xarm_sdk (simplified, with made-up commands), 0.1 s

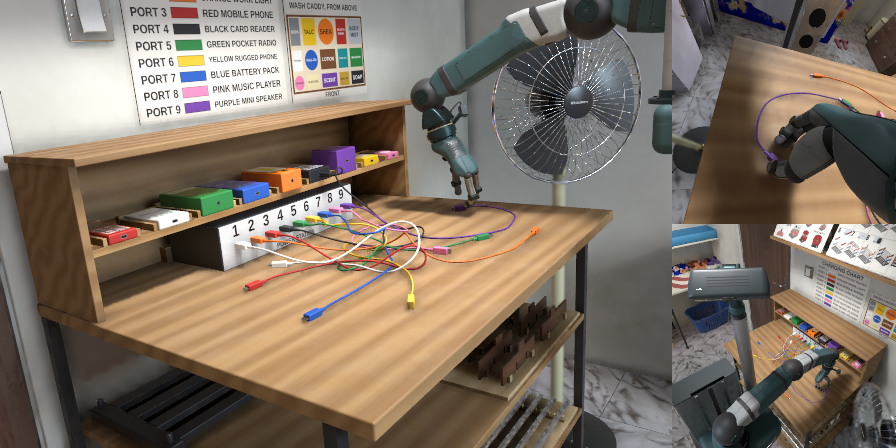R 45 607 820, 38 20 -90, -46 -81 -37, 28, tips 15 26 124, 24 67 125, 7 72 126. Base. Camera -1165 11 1117, 75 61 -25, 61 -79 -8
arm.set_servo_cartesian([45.1, 607.2, 819.6, -157.8, -12.3, -34.5])
arm.set_gripper_position(252)
arm.move_thumb(14.7, 26.0, 124.4)
arm.move_index(24.2, 67.3, 125.0)
arm.move_middle(6.9, 71.7, 125.7)
base.move(0.0, 0.0, 0.0)

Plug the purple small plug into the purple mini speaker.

arm.set_servo_cartesian([49.8, 602.2, 830.1, -148.8, -9.1, -53.3])
arm.set_gripper_position(240)
arm.move_thumb(14.8, 25.8, 124.4)
arm.move_index(24.2, 67.4, 125.0)
arm.move_middle(6.4, 67.9, 125.3)
base.move(0.1, 0.0, 0.0)
